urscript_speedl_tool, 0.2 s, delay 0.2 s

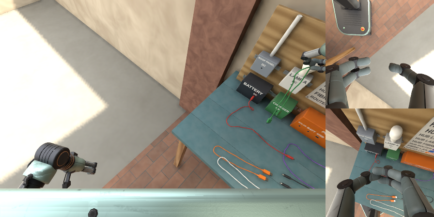R 518 397 418, 16 90 40, 90 3 -43, 0, tips 0 -6 130, 12 -6 128, -12 2 131. L -344 740 137, 0 100 0, -100 0 0, 36, tips 0 27 129, 12 -26 131, -12 -26 131. Base. Head 0 58. Camera 817, 0 85 52, 100 0 0

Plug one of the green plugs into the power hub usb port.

speedl(in_tool([-0.017, 0.030, 0.011, -0.13, -0.26, -1.32]), a=5) # right
rq_move(254) # right
set_thumb([0.000, 0.000, 0.000]) # right
set_index([0.000, 0.000, 0.000]) # right
set_middle([0.000, 0.000, 0.000]) # right
speedl(in_tool([0.000, 0.000, 0.000, 0.00, 0.00, 0.00]), a=5) # left
rq_move(181) # left
set_thumb([0.000, 0.000, 0.000]) # left
set_index([0.000, 0.000, 0.000]) # left
set_middle([0.000, 0.000, 0.000]) # left
set_base([0.000, 0.000, 0.00])
set_head([0.00, 0.00])
